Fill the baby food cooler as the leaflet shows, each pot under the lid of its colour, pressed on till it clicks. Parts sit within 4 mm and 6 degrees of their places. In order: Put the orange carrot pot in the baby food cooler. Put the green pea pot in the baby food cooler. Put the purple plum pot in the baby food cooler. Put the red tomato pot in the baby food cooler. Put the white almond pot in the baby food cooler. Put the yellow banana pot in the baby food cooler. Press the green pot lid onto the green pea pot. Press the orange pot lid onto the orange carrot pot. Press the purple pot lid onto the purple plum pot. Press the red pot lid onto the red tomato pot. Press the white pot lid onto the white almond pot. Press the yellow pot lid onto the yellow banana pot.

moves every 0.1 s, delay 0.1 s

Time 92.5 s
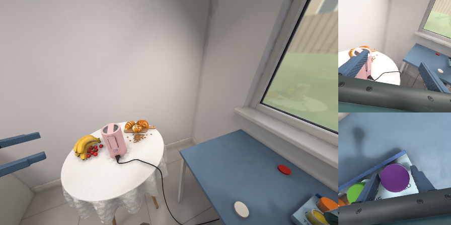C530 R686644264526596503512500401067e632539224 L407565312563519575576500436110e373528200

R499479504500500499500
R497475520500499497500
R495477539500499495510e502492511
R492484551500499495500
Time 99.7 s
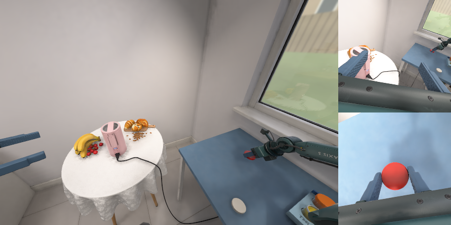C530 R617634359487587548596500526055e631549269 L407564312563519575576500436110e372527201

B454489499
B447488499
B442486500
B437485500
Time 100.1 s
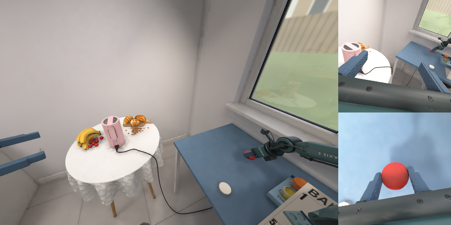C530 R617634359487587548596500526055e630549270 L407564312563519575576500436110e372527202

R500500499 B434484500
B432485499
B432484499
B433484500
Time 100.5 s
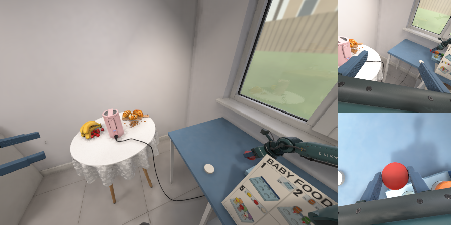C530 R617634358487587548596500526055e630549271 L407564312563519575576500436110e371527203

B435485500
B439486500
B444487499
B451488500
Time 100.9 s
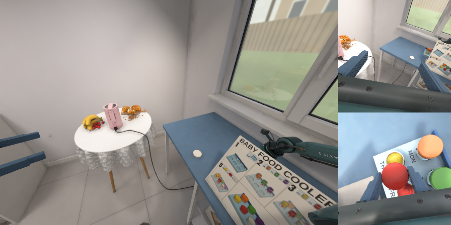C530 R617634359487587548596500526055e630549271 L407564312563519575577500436110e372527203

B458490500
B466492500
B475494499
B485497500
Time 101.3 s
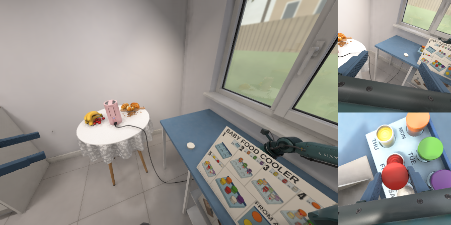C530 R617634359487587548596500526055e631549269 L407564312563519575577501436110e372527201

hold
hold
hold
hold
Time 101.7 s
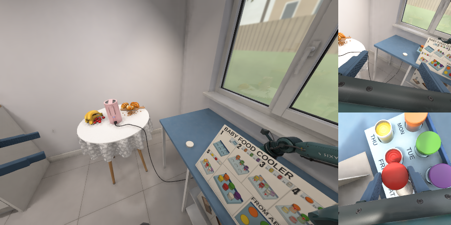C530 R617634358487587548596500526055e632549267 L407564312563519575577500436110e373527199

hold
hold
hold
R498501509
R496503518
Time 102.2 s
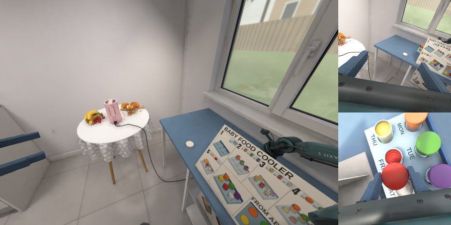C530 R617634359487587548596500526055e631549268 L407564312563519575576500436110e373527200

R493505524
R494506524
R496507518
R498508510
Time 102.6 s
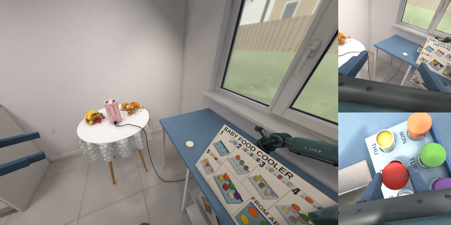C530 R614636367487587548596500526055e628552275 L407564312563519575577500436110e373527200

R499509504
R500510501
R500509499
R500507500
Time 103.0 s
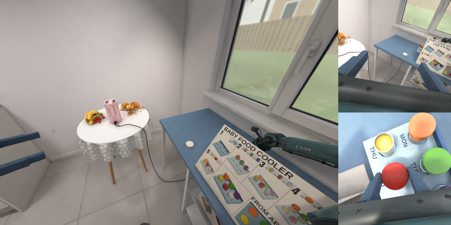C530 R614639370487587548596500526055e626555279 L407564312563519575576500436110e373527200

R500504500
hold
hold
R500506501
R500509502
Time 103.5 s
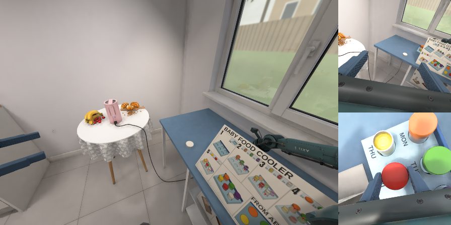C530 R614641370487587548596500526055e626555279 L407564312563519575577500436110e373527200

R499513502
R499516502
R500516502
hold
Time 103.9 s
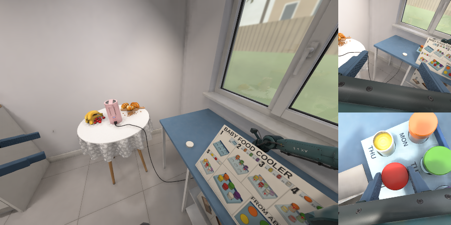C530 R614642371487586549596500526056e626556281 L407565312563519575576501436110e373528201

hold
hold
R500506500499500500500
R500502500500500500512
R500501500
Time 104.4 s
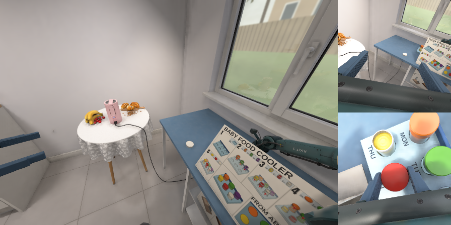C530 R614642371487586549596500527055e626556281 L407564312563519575576500436110e373528200

hold
hold
R500497500
R500489501
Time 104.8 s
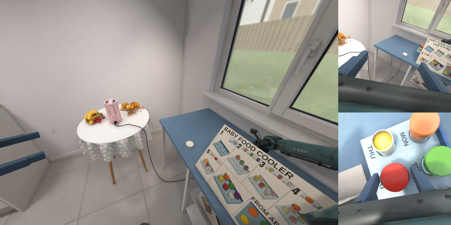C530 R614643371487586549596500527067e626556280 L407564312563519575576500436110e373527200

R499479506
R494474522499500500500
R489475538498501500510
R481478548498501500500
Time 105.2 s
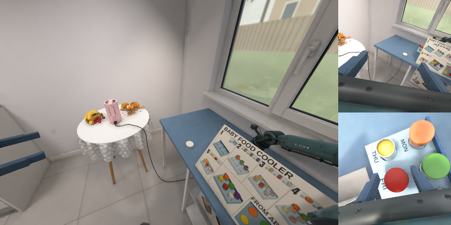C530 R613635375487586549596500526067e625555281 L407564312563519575576501436110e373527200

R477481549498501499500
R471483545498501499500e465501543
R466485542498501499500
R459487536499502499500
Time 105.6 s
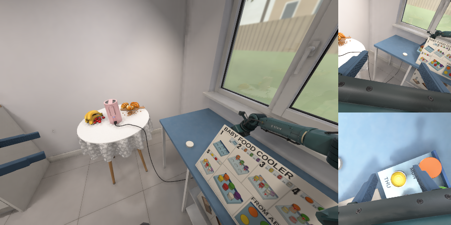C530 R603627394488588546597501525077e613557297 L407564312563519575577500436110e373527200

R453490528498502499500
R448493517498502499500
R445497508498503499500
R445502498498503499500
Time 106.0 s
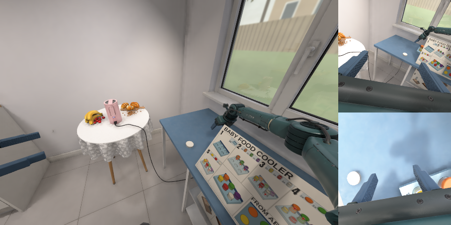C530 R584622406489589543597501522077e598556310 L407565312563519575577500436110e373527200

R445505491498503499500
R447511484498503500500
R449516480499503500500
R454524478499503500500
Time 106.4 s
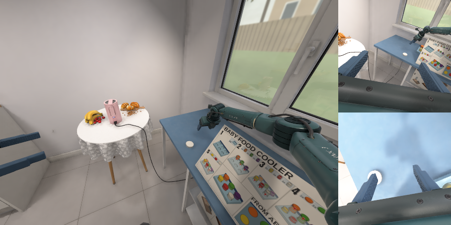C530 R560625404492591541598500518077e591555314 L407565312563519575576500436110e373528200

R459529479498502500500e485507505
R470531485498502500500
R481528492
R492518497
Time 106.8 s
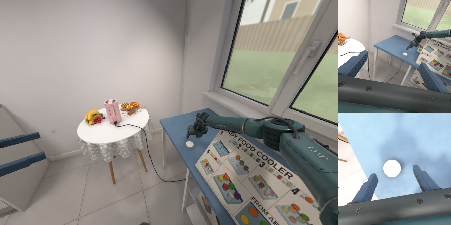C530 R543636396494592540599500515077e585558316 L407565312563519575576500436110e373528200

hold
hold
hold
R500500500
R500501500
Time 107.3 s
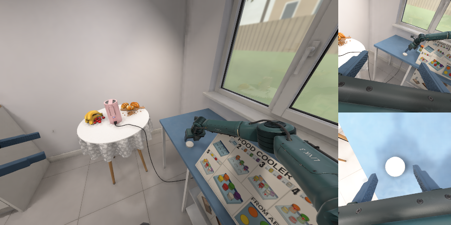C530 R541640395494592540599500514077e583561316 L407565312563519575576500436110e373528200

R499507504
R498515507
R498523509
R498527510
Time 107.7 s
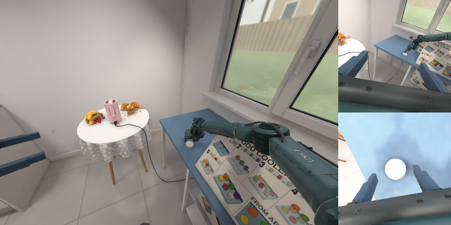C530 R540645397494592540599500514077e580563316 L407565312563519575576500436110e373528200

R498525507
R499520503500500500460
R500512501500500500460
R500506501500500500460
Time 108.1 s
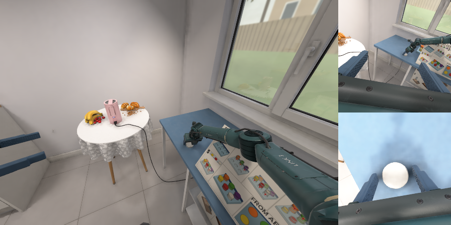C530 R540654399494592539599500514069e572570316 L407565312563519575577500436110e373528200

R500501501501500500460
R500500500500500500460
R500500500500500500490
R500500500500500500490
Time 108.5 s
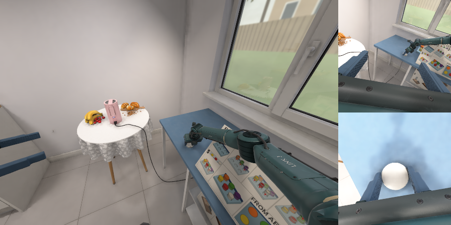C530 R540655399494592539599500514055e571571316 L407565312563519575576500436110e373528200

R500500500500500500490
R500500500
hold
hold
hold
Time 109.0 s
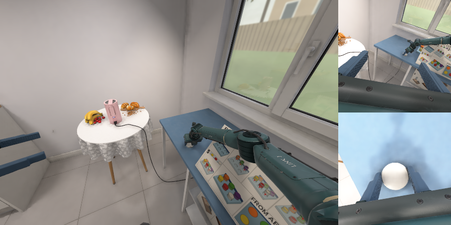C530 R540655399494592539599500514055e571571316 L407565312563519575576500436110e373528200

R500490500
R501478500
R504463501
R507454502
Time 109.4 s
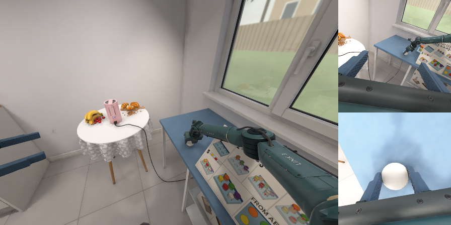C530 R540649399494592540599500514055e573568317 L407565312563519575576500436110e373528200

R512449504500499499500
R518449505
R525452506500499500500
R530456507
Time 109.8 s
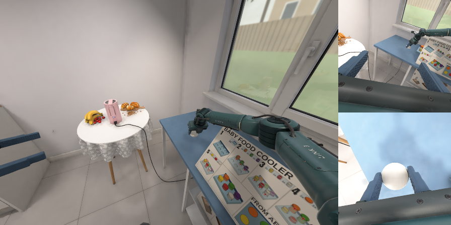C530 R546627401494591540599499515055e583557317 L407565312563519575576500436110e373528200

R535461507499498500500
R540464506500498500500
R545468504500498500500
R547473501
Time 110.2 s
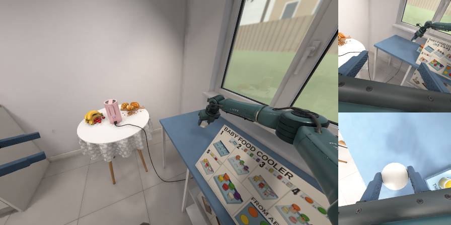C530 R562611403493592540599500517055e593550314 L407565312563519575576500436110e373528200

R550478498500499500500
R551484494500498500500
R552489488500498500500e526494482
R550494483500498500500e528495477
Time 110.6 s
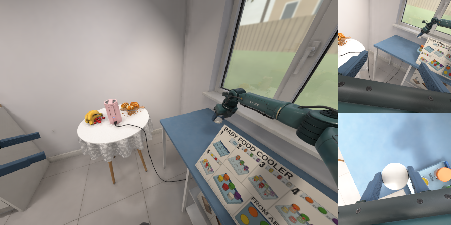C530 R583602402492592539598500520055e602547308 L407565312563519575576500436110e373528200

R548500477500498500500
R545504471500498500500
R541508466500498500500
R536513462500498500500
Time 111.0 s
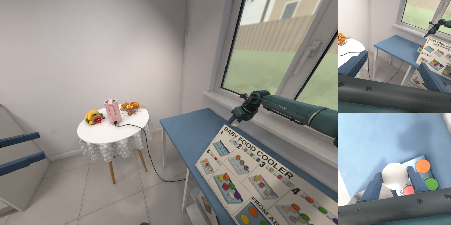C530 R603602391491592539597500523055e615545297 L407564312563519575576500436110e373527200

R530517458500498500500
R525519456500498500500
R520522454499498500500
R517524453499498500500
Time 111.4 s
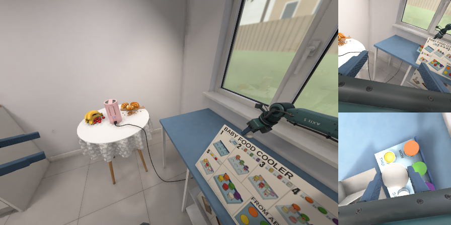C530 R616610373491591539597499525055e626547280 L407564312563519575576500436110e373527200

R514526454
R512528455500498501500
R509531456
R508533460
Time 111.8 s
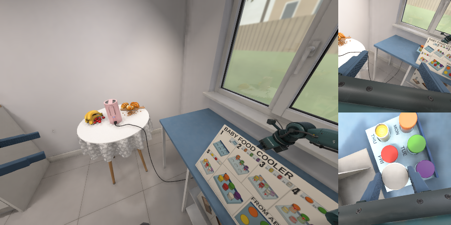C530 R622621353489592539596500528055e633546264 L407564312563519575576500436110e373527200

R508531471500499500500
R507525482
R504515491
hold
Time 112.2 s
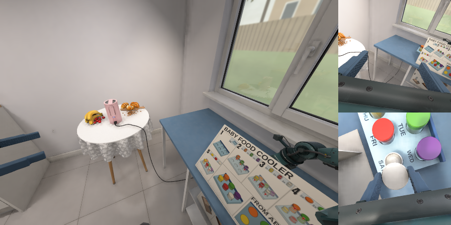C530 R625633342489592539596500529055e634544257 L407564312563519575576500436110e373527200

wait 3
R500500501
hold
R499500501
hold
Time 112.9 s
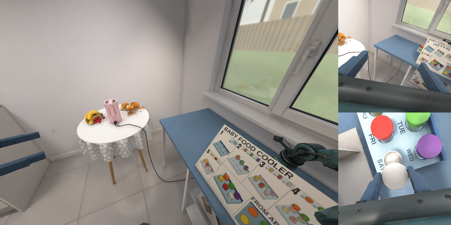C530 R625634342489592539596499529055e634545257 L407564312563519575576500436110e373527200

hold
hold
R498501507
R496503513
R494505518
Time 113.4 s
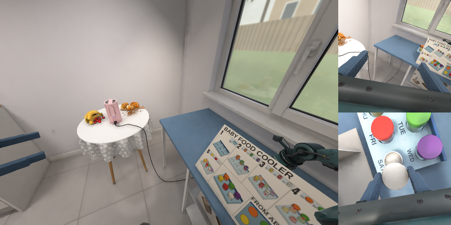C530 R624634343489592539596499529055e634545258 L407564312563519575576500436110e373527200

R495506518
R496507513
R498509507
R499510502
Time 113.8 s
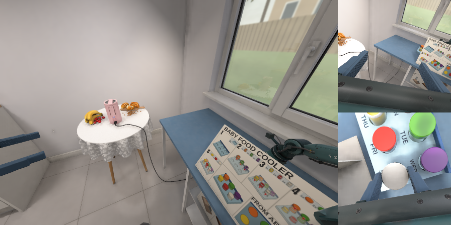C530 R622636350488592538596500529055e632547265 L407564312563519575577500436110e373527200

R499510501
R501508500
R501507500
R500504500
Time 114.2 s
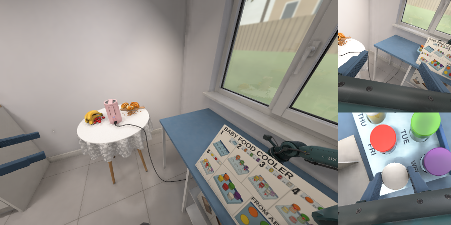C530 R622640351489592539596499529055e632549267 L407564312563519575576500436110e373527200

hold
hold
R499505501
R499509502
R499512501
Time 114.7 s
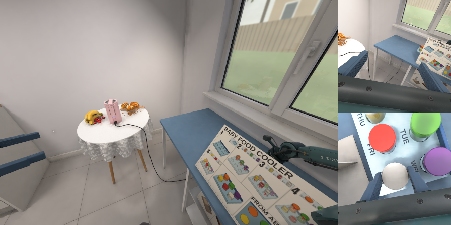C530 R622641352489591539596499529055e632549268 L407564312563519575576500436110e373528200

R499515501
R500515501
hold
hold
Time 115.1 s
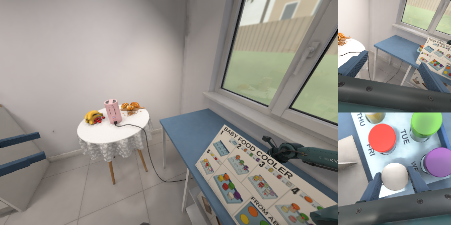C530 R622642352489591540596499529055e632550269 L407565312563519575576500436110e373528200

hold
R500506500
R500502500500499500512
R500501500
R500499500500500500500
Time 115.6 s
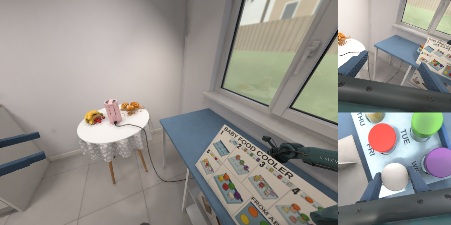C530 R622642351488591540595499530060e631549268 L407564312563519575576500436110e373527200

R500498500
R500497500
R501489500
R501478499500502500500
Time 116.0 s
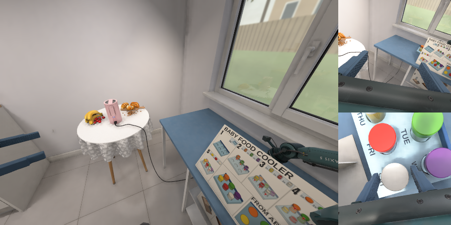C530 R622642352488591540595499530067e631549268 L407564312563519575576500436110e373527200

R504465494499507500500
R507456487499511500510
R513454478499515500500e507490461 Le500499500
R517459471498517500500e505493457
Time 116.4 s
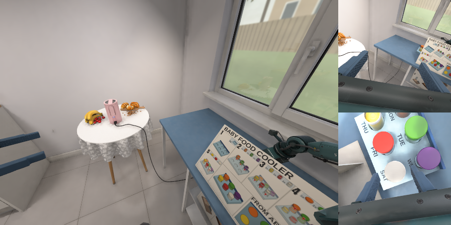C530 R623628349492591540598500521071e634545260 L407564312563519575576500436110e373527200

R520465466498518501500
R523470463498518501500
R525475461498519501500
R525481460498519500500e496496460
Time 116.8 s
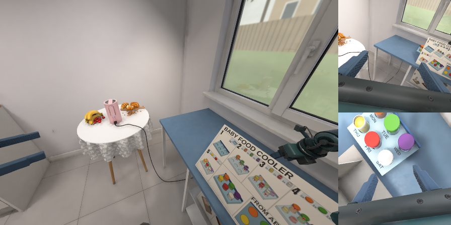C530 R632612335501592539600501495077e635542241 L407564312563519575576500436110e373527200

R527487459498519500500e493496462 Le500500500
R528492460499518501500e492495466
R529499459498518501500e491493469
R529504460498519501500e491493473
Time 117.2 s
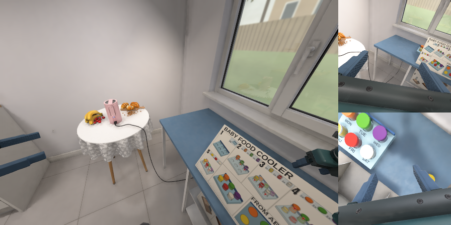C530 R643606318511593535595501468077e632540225 L407564312563519575577500436110e373527200

R529515461498519500500e492496478
R529523463498518500500e493499482
R526534467499517500500e496503490
R523542472499515500500e499505497
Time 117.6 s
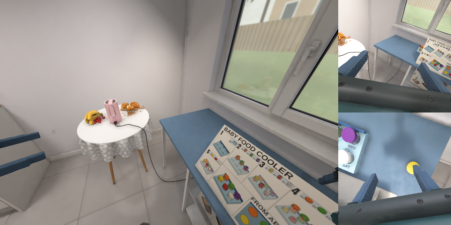C530 R655612301519594529582501443077e629538215 L407564312563519575576500436110e373527200

R517547480499512500500e503509505
R512549485499510500500
R507543492499507500500
R504534495499504500500
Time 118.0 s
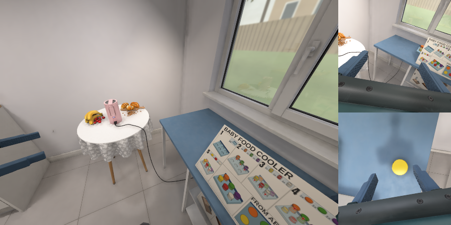C530 R663631291524594524570501429077e630542216 L407565312563519575576500436110e373527200

R501518498
hold
hold
hold
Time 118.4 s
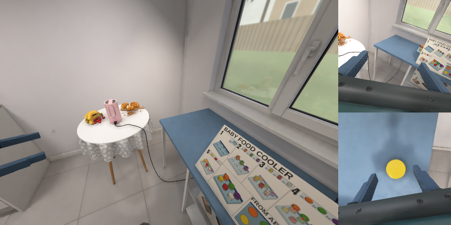C530 R664641290525594522568500426077e631544221 L407565312563519575576500436110e373527200

R501508501500501500500
R502516502e502508508
R503523503
R503527503
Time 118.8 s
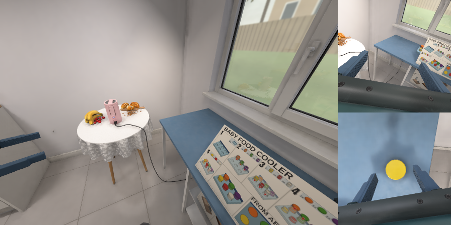C530 R664643290525594522567500426077e632545222 L407564312563519575577500436110e373527200

R503526502
R502521501500500500460
R500512500500501500460
R499506500500500500460
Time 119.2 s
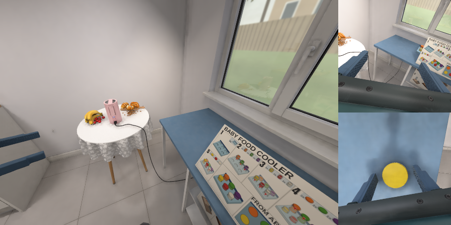C530 R665654291525594522567500426077e634548230 L407564312563519575576500436110e373527200

R500502500500500500460
R500500500500500500460
R500500500500500500490
R500500500500500500490
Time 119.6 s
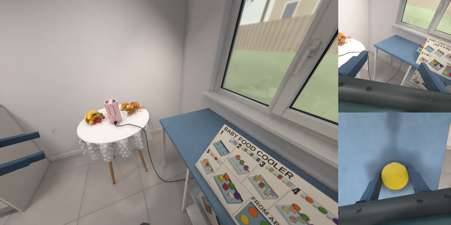C530 R665655291525594522567500426055e634548231 L407564312563519575576500436110e373527200

R500500500500500500490
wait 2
R500490500500499500500
R498481502500497500500
R492476511500492500500e498494489
